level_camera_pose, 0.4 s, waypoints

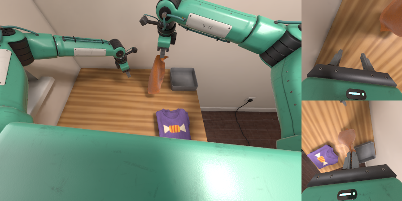R 57 385 478, -1 99 13, 16 -13 98, 4. L -157 596 567, 9 98 18, 35 14 -93, 60. Base. Head 6 60. Camera 735, 0 87 50, 100 0 0
R514596369499599513516487598004 L461649392509598518535514407060 B500500500 E500500

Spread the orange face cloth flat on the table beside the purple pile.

R514595369498599512533489594000
